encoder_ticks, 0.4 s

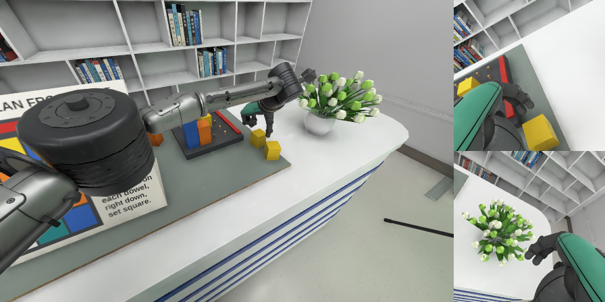R joints -7 128 49 52 121 -87 -16, 579 -468 403, -1 1 -100, 98 20 -1, 63, tips 15 8 125, 24 86 126, 6 85 125, -10 40 66, -21 39 59. L joints 114 -10 -95 48 59 -79 97, 707 -112 79, 11 -17 -98, -85 -53 0, 61, tips 15 -8 124, 23 -85 125, 6 -85 125, -10 -40 66, -21 -39 60. Torso joints 94. Base. Head 0 22. Camera 245 0 387, 75 0 -66, 0 -100 0
1968,3501,2611,2642,3426,1060,1864,63,15,8,125,24,86,126,6,85,125,-10,40,66,-21,39,59,3349,1932,967,2590,2723,1150,3157,61,15,-8,124,23,-85,125,6,-85,125,-10,-40,66,-21,-39,60,94,0,0,2048,2048,2293

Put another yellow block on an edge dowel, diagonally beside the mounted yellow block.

1968,3500,2611,2642,3426,1060,1864,63,15,8,125,24,85,126,6,85,125,-10,40,65,-21,39,59,3326,1929,958,2585,2706,1161,3172,38,15,-19,124,23,-75,125,6,-76,125,-10,-41,66,-21,-39,60,94,0,0,2048,2048,2293
